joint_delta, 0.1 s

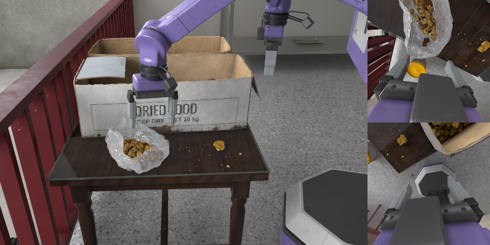R joints 120 14 71 112 90 83 -115, 358 29 719, 0 0 -100, 0 -100 0, 94. L joints 120 1 -7 66 22 -58 -48, 636 294 631, 8 1 -100, -82 -57 -7, 94. Torso joints 479. Camera 338 1041 1027, 24 -86 -45, -96 -27 -1

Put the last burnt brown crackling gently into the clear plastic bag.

L537497500548497509495500
